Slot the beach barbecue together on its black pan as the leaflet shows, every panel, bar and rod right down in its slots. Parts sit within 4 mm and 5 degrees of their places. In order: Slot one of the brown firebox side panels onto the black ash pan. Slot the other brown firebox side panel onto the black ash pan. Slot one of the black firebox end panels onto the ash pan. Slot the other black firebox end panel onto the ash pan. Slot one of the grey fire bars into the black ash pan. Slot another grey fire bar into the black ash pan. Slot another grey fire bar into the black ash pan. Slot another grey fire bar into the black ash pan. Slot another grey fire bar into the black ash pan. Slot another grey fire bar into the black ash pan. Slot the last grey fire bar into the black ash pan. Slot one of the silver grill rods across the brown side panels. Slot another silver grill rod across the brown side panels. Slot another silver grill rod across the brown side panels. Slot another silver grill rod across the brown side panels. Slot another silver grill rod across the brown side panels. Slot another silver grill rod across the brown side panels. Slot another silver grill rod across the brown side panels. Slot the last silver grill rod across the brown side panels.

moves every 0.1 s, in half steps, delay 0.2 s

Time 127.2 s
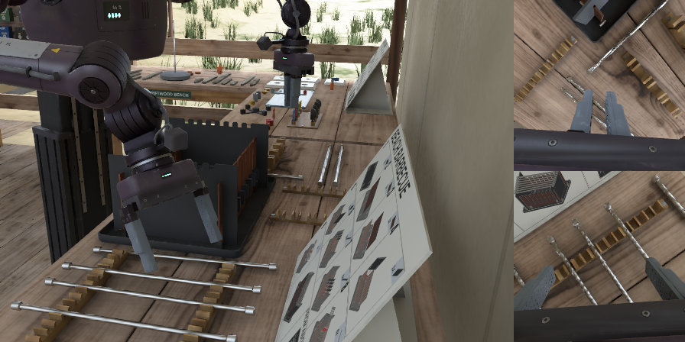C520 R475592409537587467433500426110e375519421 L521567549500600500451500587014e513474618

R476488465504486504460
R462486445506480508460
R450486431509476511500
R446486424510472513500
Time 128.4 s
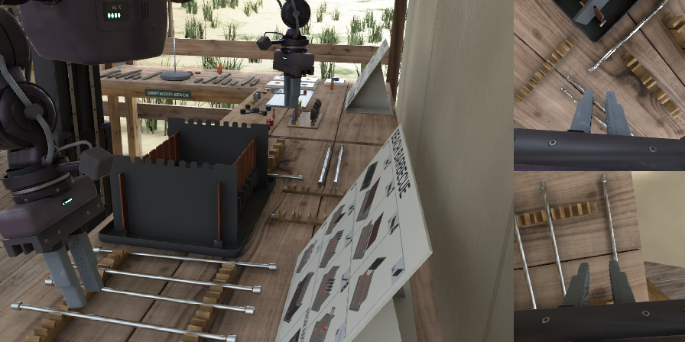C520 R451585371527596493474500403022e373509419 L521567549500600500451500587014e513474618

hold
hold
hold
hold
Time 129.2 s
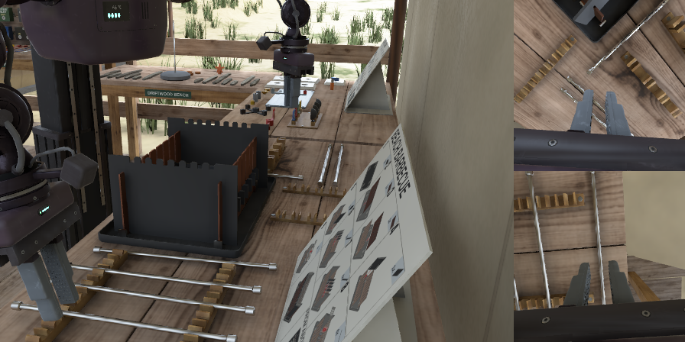C520 R447586366523597495480500402022e377509418 L521567549500600500451500587014e513474618

R500582503
R499580504
R499566504
R497548503500500500478
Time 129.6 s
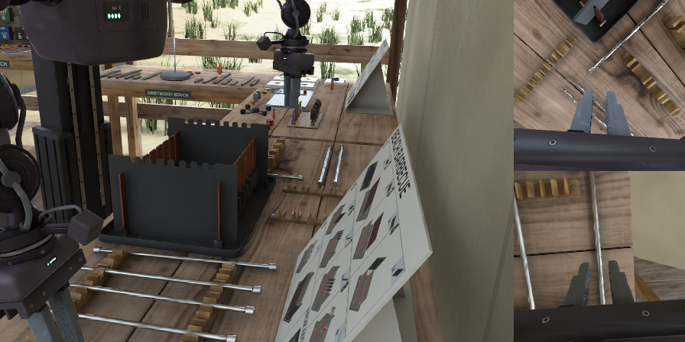C520 R447602366523597495480500402022e380514419 L521567549500600500451500587014e513474618

R497526503
R497508503
R500500503
hold
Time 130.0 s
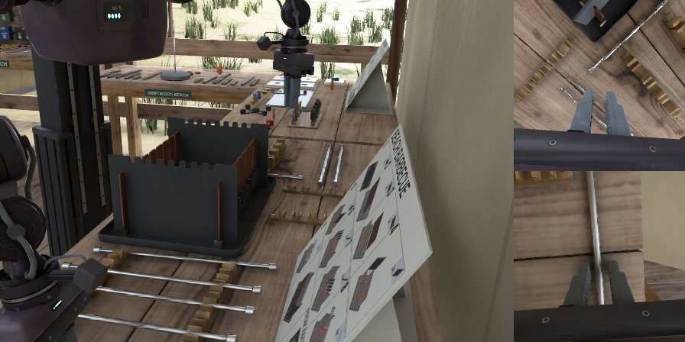C520 R447614366523597496480500402022e384519421 L521567549500600500451500587014e513474618

hold
hold
hold
hold
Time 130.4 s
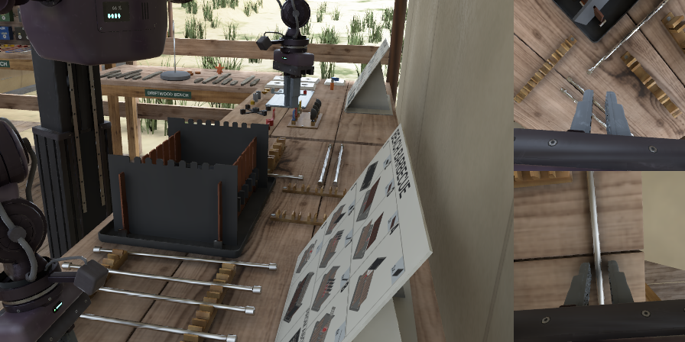C520 R447614366523597495480500402014e384519421 L521567549500600500451500587014e513474618

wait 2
R499496504
hold
R499496504
hold
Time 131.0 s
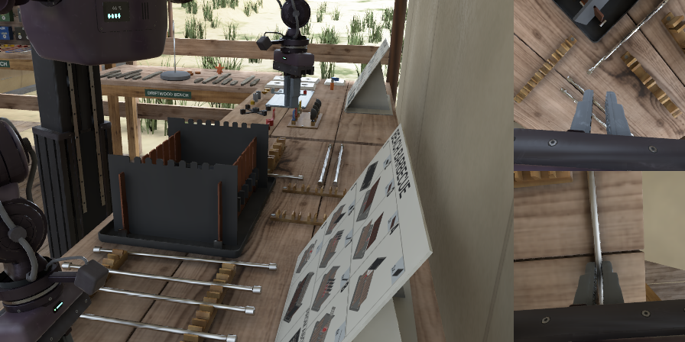C520 R447614366523597495480500402007e384519421 L521567549500600500451499587014e513474618

hold
R499474504
R499448504
R497430506
R499422516500496500500
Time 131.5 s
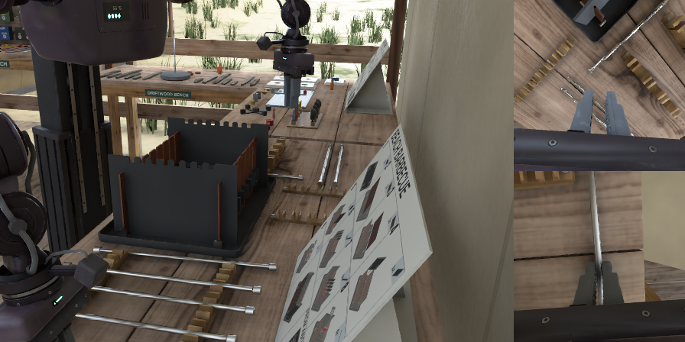C520 R447610366523597495480500402007e383518420 L521567549500600500451499587014e513474618

R502414535500490500500
R502414558500482500500
R502424578500476500500
R502436592500470500500
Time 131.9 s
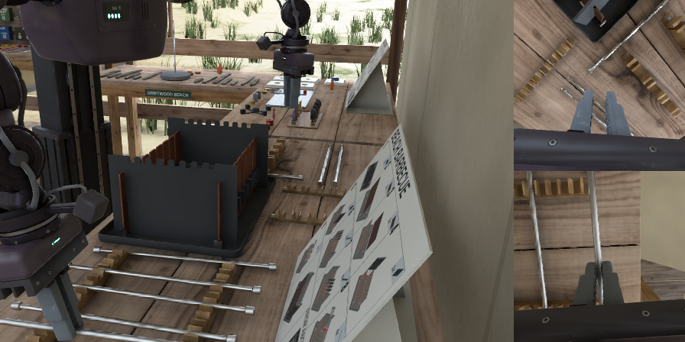C520 R447593371523597496485500401007e375512419 L521567549500600500451499587014e513474618

R503448599500468500500
R502456603501468499500
R503464607503466500500e480482503
R502468609501464501500
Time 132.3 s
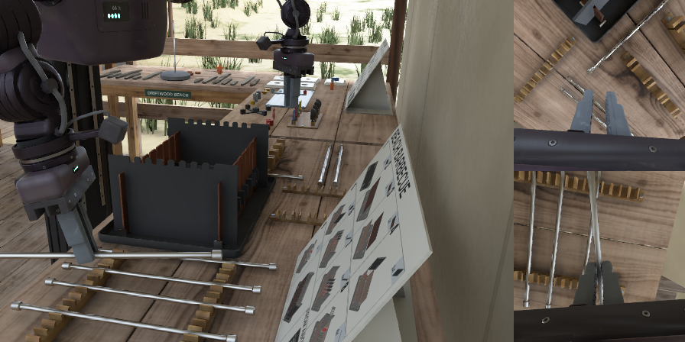C520 R448580391524597501508499400007e365507420 L521567549500600500451500587014e513474618

R503470607500466500500
R503474610501466499500
R503478610503464500500
R503480610501464501500e518494493
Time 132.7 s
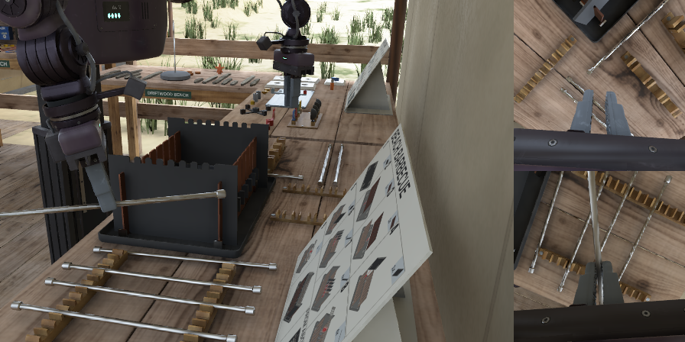C520 R448573414522597507533499406007e361503421 L521567549500600500451499587014e513474618

R502480609500464500500e520484491
R502480609501464499500e530482490
R500480610503466500500e537482489
R502480609500466500500e547482487
